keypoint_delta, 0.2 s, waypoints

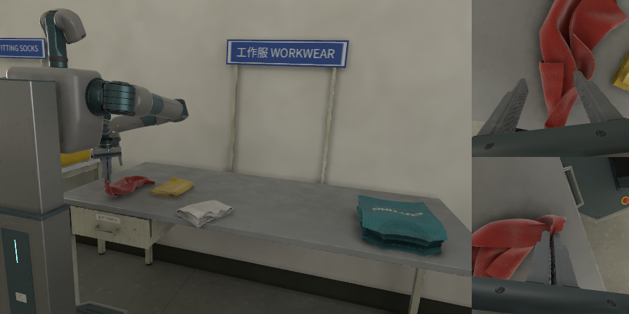R -597 477 1487, 0 100 0, -75 0 -67, 4. L -626 438 1641, 19 98 -1, 96 -18 23, 72. Base. Camera 1375, 1 22 98, 100 -5 0

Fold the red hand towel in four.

R500500500496500497503500503 L512527486509497491496502516 B500500500
